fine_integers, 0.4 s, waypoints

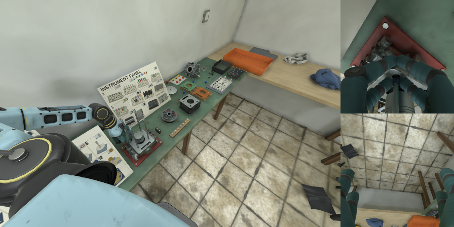R 419 -340 1137, 34 0 -94, 0 100 0, 112, tips 19 -66 131, 19 66 131, -19 66 131, -19 -66 131. L 291 419 865, 14 -26 -96, 88 47 0, 0, tips 19 6 131, 19 -7 131, -19 -13 131, -19 10 131. Base. Head 31 49. Camera 118 41 1463, 56 34 -75, 52 -85 0
41897,-34025,113743,19,27959,46,11170,1858,-6602,13109,1857,6599,13110,-1857,6597,13110,-1857,-6599,13110,29095,41885,86519,14872,24649,-2226,0,1857,584,13067,1857,-729,13070,-1857,-1328,13076,-1857,1024,13109,0,0,0,5483,8502

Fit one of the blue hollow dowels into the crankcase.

41891,-34031,113736,22,27964,57,11170,1858,-6583,13116,1857,6567,13123,-1857,6567,13123,-1857,-6567,13123,29106,41905,86518,14872,24650,-2201,1620,1857,1857,13056,1857,-1823,13061,-1857,-1733,13077,-1857,1738,13111,-3,14,-3,5479,8502
